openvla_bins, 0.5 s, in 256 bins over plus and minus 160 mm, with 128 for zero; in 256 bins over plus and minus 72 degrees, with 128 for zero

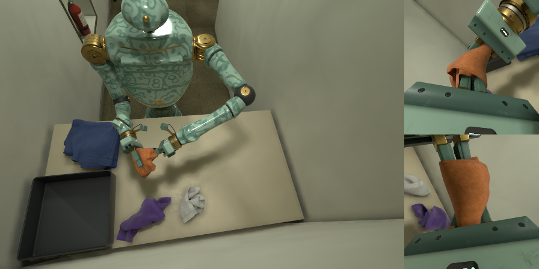R -258 128 857, 48 84 -24, -11 -21 -97, 25. L -234 98 863, -87 49 -1, -12 -19 98, 6. Base. Camera 1186, 10 -42 -90

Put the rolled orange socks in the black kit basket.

128 128 128 128 128 128 47 128 128 128 128 128 128 10 128 128 128
